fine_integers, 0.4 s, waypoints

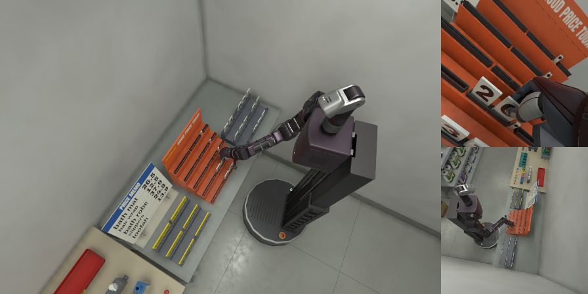R 454 -17 120, 10 0 -100, 98 -19 10, 1, tips 13 32 105, 20 46 106, 6 46 106, -8 35 47, -18 35 43. Base. Camera 278 558 1483, 14 -42 -90, -95 -30 -1
45419,-1702,11963,23756,19528,1154,85,1265,3239,10475,1997,4595,10577,597,4574,10567,-835,3498,4716,-1848,3499,4290,0,0,0

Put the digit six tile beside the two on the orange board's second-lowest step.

45427,-1779,11304,23741,19514,1279,0,1345,4192,10085,1897,4150,10427,530,4043,10329,-844,3475,4779,-1775,3372,4399,12,44,1
